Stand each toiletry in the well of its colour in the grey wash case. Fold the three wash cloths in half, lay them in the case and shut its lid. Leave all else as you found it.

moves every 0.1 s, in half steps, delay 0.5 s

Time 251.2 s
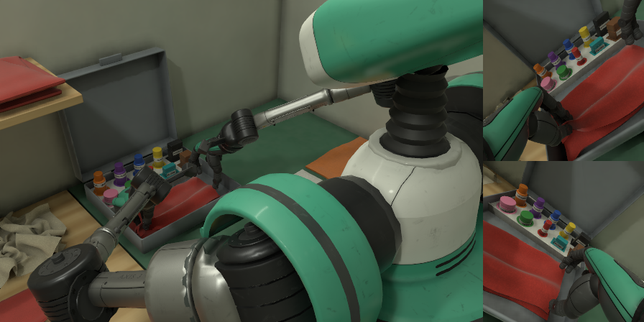C534 R476684498493600500431495572057t515511624i524583626m507583625r490540566l479539560e575604475 L442689463500600508563506423000t515465625i524449626m505450626r490459558l479461553e444626357

L505498494486500487500l500499500
L506500492486500487500
L505504494489500490500
L504508495492500494500i494519491
L501510498
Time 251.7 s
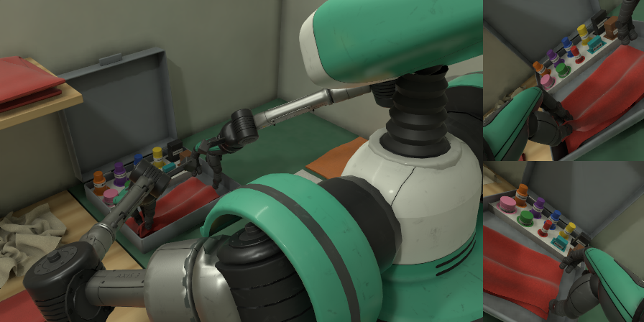C534 R476684498493600500431495572057t515511624i524583626m507583625r490540566l479539560e575604475 L443687461506600502564498423000t515465625i524449626m505450626r490458556l478459551e443624356

L500508500
L500504500498500499500m499517490
hold
hold
L499496502
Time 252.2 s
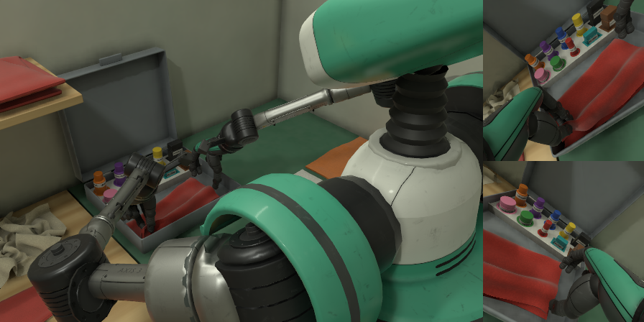C534 R476684498493600500431495572057t515511624i524583626m507583625r490540566l479539560e575604475 L445688459514599492563485424000t515465625i525450626m505450626r490457556l478458551e444623359

L496492503
L495486506
L491480509
L490476511502500501500
L490476513
L487480514503500504500
